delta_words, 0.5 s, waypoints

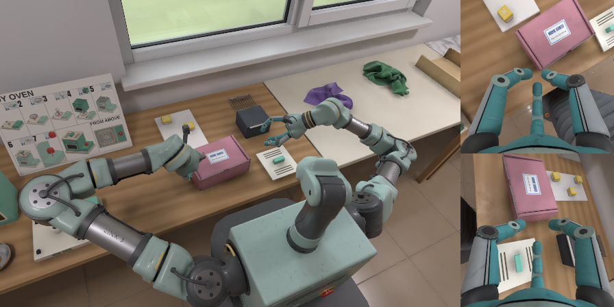R 190 813 757, -77 64 5, 12 6 99, 45, tips 0 -30 147, 26 15 146, -26 15 147. L -81 783 593, 12 86 51, 88 -33 35, 18, tips 0 17 147, 15 -9 147, -15 -8 147. Base. Camera 975, 5 77 64, 100 -6 0

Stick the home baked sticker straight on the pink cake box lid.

done
